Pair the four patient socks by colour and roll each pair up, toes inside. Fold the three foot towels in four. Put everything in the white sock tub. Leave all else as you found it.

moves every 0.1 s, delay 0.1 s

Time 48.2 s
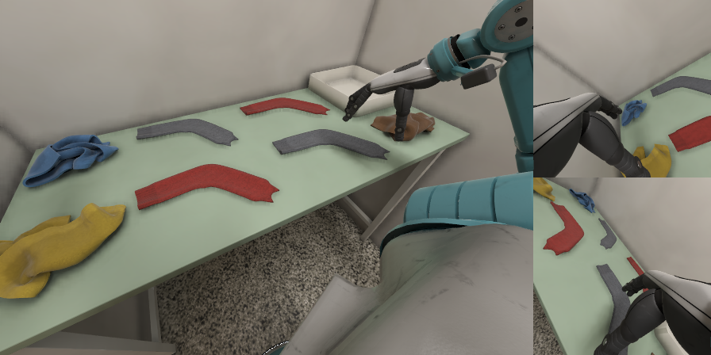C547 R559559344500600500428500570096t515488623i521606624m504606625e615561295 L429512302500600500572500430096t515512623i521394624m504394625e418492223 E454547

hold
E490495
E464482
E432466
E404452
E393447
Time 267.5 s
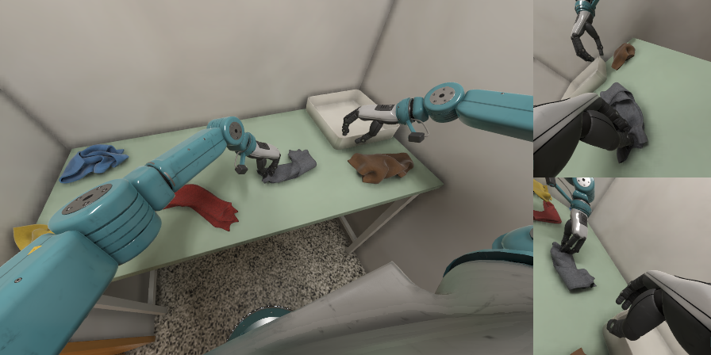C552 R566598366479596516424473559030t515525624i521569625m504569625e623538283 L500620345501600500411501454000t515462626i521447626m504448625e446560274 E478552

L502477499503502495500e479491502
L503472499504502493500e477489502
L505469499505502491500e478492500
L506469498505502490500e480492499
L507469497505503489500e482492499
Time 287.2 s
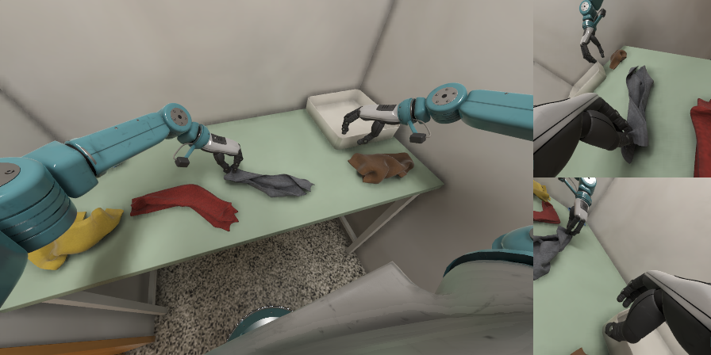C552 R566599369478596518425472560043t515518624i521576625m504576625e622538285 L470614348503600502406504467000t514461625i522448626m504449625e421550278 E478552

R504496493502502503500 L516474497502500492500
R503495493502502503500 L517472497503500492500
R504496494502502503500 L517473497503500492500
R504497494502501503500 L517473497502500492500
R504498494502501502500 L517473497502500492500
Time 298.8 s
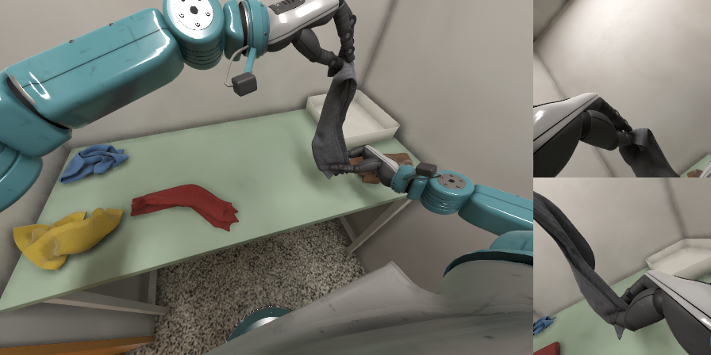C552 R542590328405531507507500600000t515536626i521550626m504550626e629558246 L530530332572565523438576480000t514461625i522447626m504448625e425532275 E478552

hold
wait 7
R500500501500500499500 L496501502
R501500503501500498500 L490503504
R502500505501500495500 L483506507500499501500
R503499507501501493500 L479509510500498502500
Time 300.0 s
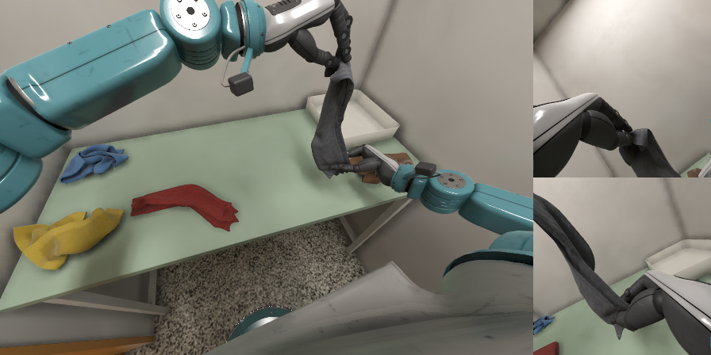C552 R542590329406533507507499600000t516536625i523549625m505550626e629557247 L528531333572565523438576480000t514461625i522447626m504448625e424533274 E478552

R503499508501501492500 L476511511499498502500
R502500509501501492500 L474513512499498502500
R503500509501501492500 L474515512499497502500
R502500508501500492500 L476516512499497502500
R502500508501500492500 L478517511499498502500
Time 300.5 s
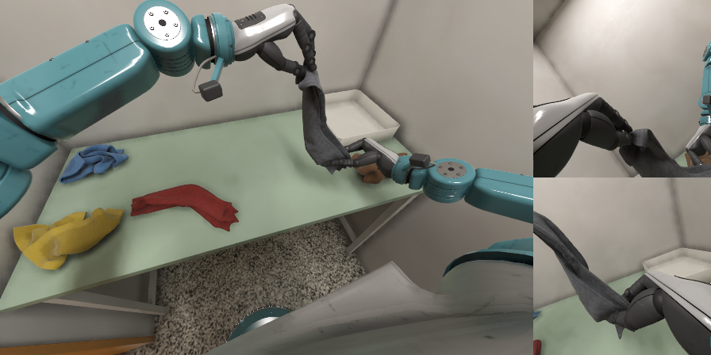C552 R544591333411545509509497600000t516536625i523549625m505550626e631545256 L515537338569568526437574477000t514461625i522447626m504448625e418537272 E478552

R502500509501501492500 L479518511499498502500
R503501509502501492500e498480517 L480519511499498502500e493507497
R502501508502501492500e497482515 L481521511499498502500
R502502508501501492500e497486513 L481523510499498502500
R502502508501501493500e497488512 L481525510499498502500
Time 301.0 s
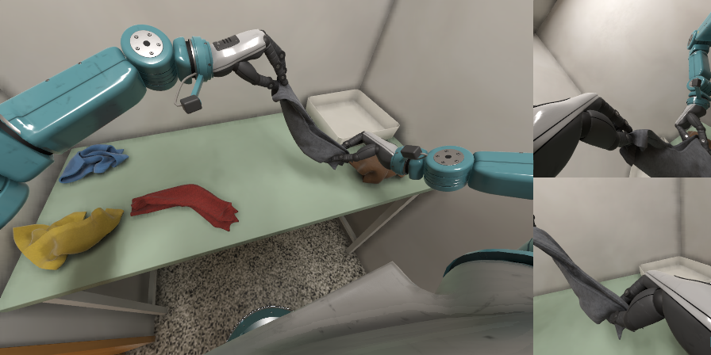C552 R544593342419557512510493599000t516536625i523549625m505549626e628536268 L503548349566570526435571473000t514461625i522447626m504448625e412543276 E478552

R502502508501501493500 L483526510499498502500
R503503508501501492500 L485527510499497502500
R503503508501500492500 L488529509499497502500
R502503508501500492500 L490529509499498502500
R502503507501501493500 L493528509500498502500
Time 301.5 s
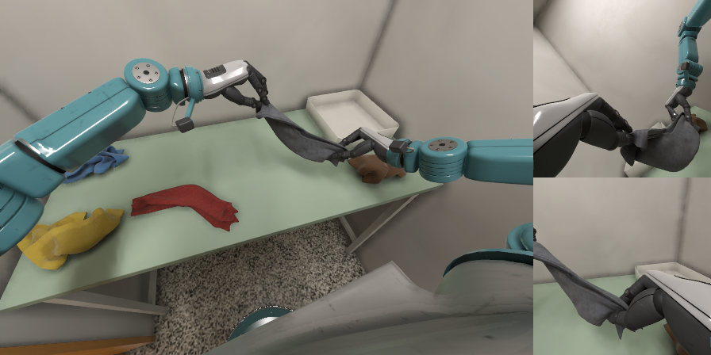C552 R547593342427567514509490599000t516536625i523549625m505549626e628530271 L495561349562573528434568469000t514461625i522447626m504448625e413550269 E478552

R502503507501501493500 L495528509500498502500
R503502508502501493500 L496528509499498502500
R502503508501500493500 L496529509499498502500e509509501
R502504508501500493500e488482518 L497530508499498502500e509509501
R501505507501501493500e487483518 L497530508499498502500
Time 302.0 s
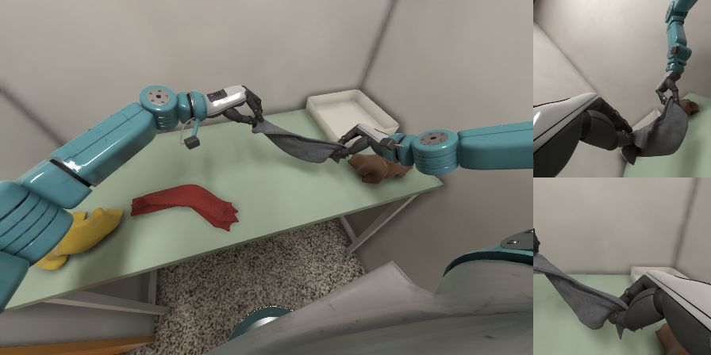C552 R549595346437576516509486599000t516536625i523549625m505549626e624522278 L492576354559575529433566466000t514461625i522447626m504448625e418557270 E478552

R501504507501501493500e487485517 L497531507499498502500
R501504507501500493500e487487516 L498531506500498502500
R502504506501500494500e487488515 L498529505500498502500
R501505505501501495500e489491513 L498527505499498502500
R500503505501501496500e491492510 L499520504
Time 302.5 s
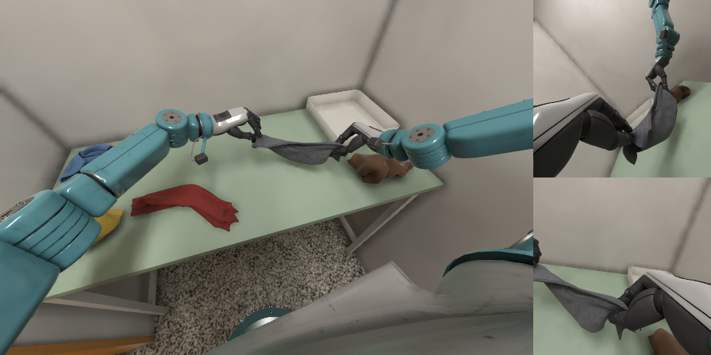C552 R550598350447583518508484598000t516536625i523549625m505549626e617514287 L491592358555578530432563463000t514461625i522447626m504448625e424563270 E478552

R500502503501500497500e492494508 L500514502500499501500
Re495496504 L500507501
R500500500500500499500
hold
hold
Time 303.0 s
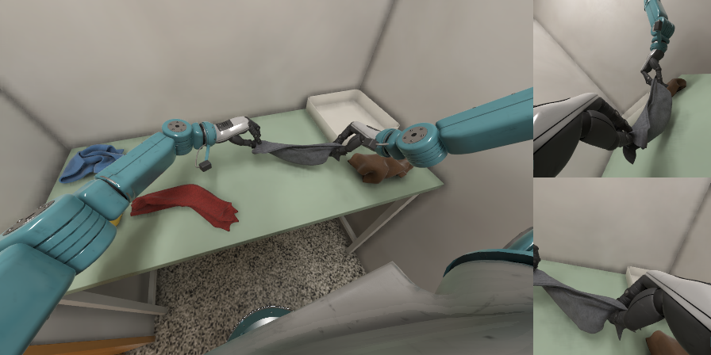C552 R549600355451585519508482598000t516536625i523549625m505549626e612513294 L489600363554579530431562462000t514461625i522447626m504448625e426566275 E478552

hold
hold
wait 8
R501504499501500500500 L500504500499501500500
R501508499502500499500e500506504 L499508499
R500513497503501498500e498509508 L499513497499502501500
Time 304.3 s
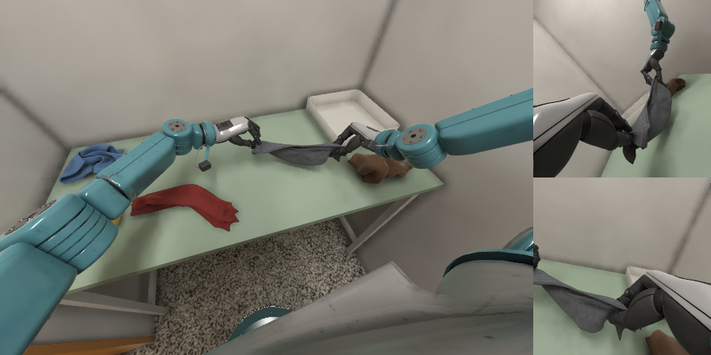C552 R549601355452585520508482598000t516536625i523549625m505549626e612513294 L489601363554579529431561462000t514461625i522447626m504448625e427566275 E478552

R499516495504501498500e499516508 L498516496499503502500
R499519492505501498500e505522504 L498518494499503503500
R499519491505502498500 L498518493499504504500
R498516489505502498500 L497517491498504503500
R498515488505502498500 L497516490498504503500
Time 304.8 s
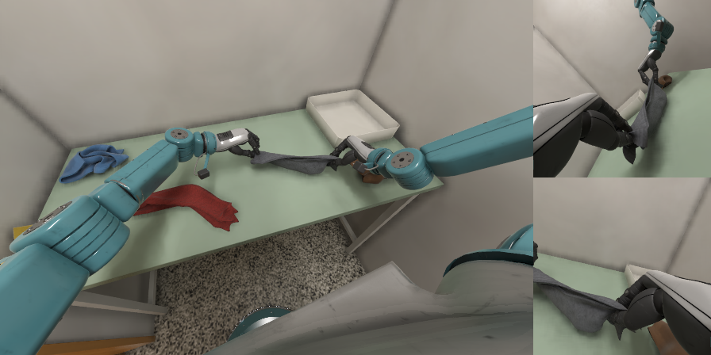C552 R550609348455585528509474596000t516536625i523549625m505549626e614521293 L489609355552582525426558465000t514461625i522447626m504448625e432566270 E478552

R498513487506501497500 L496514488498504503500
R498512485506501497500 L496512486499504503500
R498511482505502498500 L496511484499503503500
R498510480505502498500 L497510481499503503500
R497508480505501498500 L497508480499504502500
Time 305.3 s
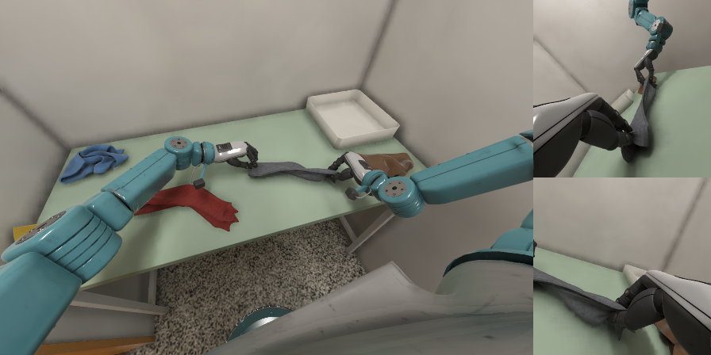C552 R549615340460584537511464593000t516536625i523549625m505549626e616533293 L487616348549585520421553468000t514461625i522447626m504448625e428569268 E478552

R496506481504501499500 L497506482499503502500
R497504484503501499500 L497504486499502501500
R498502489e491503510 L498502490499502501500
R499501494501500500500e493500508 L499501494
hold
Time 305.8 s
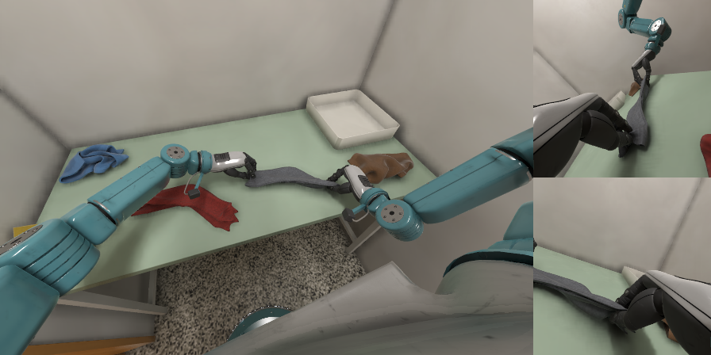C552 R548617333463582543512458590000t516536625i523549625m505549626e612537299 L486618340547587517418550471000t514461625i522447626m504448625e420572264 E478552

hold
hold
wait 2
R500500499500499499500
R499501496501497498500
R498501493502495497500
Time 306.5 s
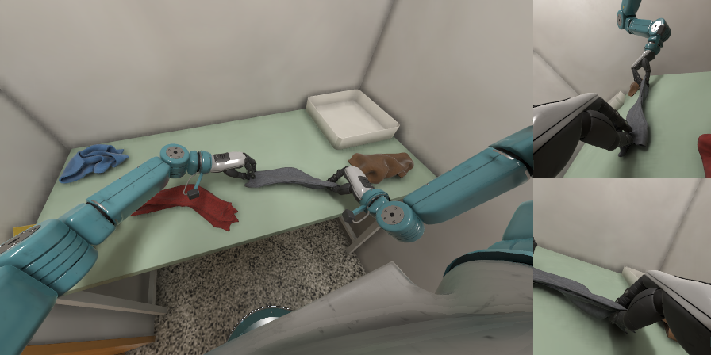C552 R547619336463582543512458590000t516536625i523549625m505549626e610538303 L485619345547587516418550472000t514461625i522447626m504448625e417573269 E478552

R498501491502494496500
R498501493501495497500
R498501495501496498500
hold
hold
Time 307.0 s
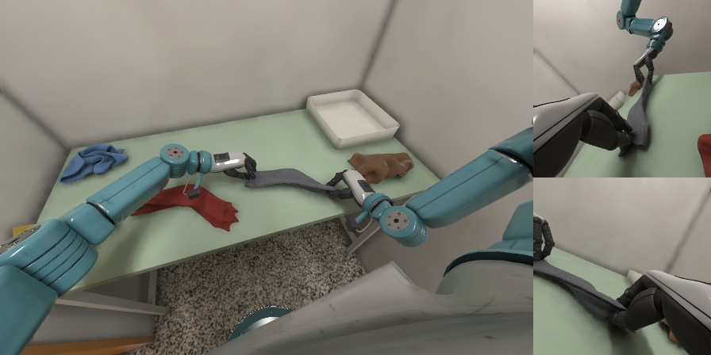C552 R546619333464583543502455589000t516536625i523549625m505549626e609538303 L485619345547587516418550472000t514461625i522447626m504448625e417573269 E478552

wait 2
Rt502524490i496486493m499494496 Lt504474488i498517492m500506496
R500499499t501510495i498499498m499504498e498500501 L499500500t502490495i499504497m500497499
R500499498t499494499i497514501m499514500e497498503 Lt502508499i501489500m500486501
Rt499487500i497517501m500518501 L498499500t502515500i502484500m500484501
R499500498t500484501i499519500m500517501 L498499499t502518500i501484499m500486500
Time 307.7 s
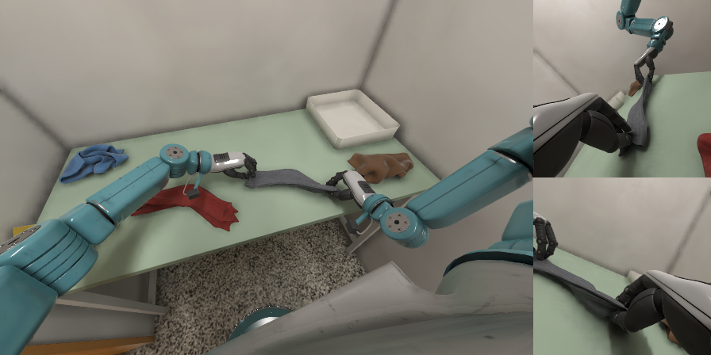C552 R547618328463583542501455589001t515538624i523553625m504555624e611537300 L486618340547587516418550471002t514461624i521444626m504443625e419572263 E478552

R499499497t500491500i499510499m500508500 L497498499t500510500i500492499m500494500
Rt500497500e497499503 L497499499t500503500
R500499498i499500500 L497499499
Li500501500
R500500498 L499499500
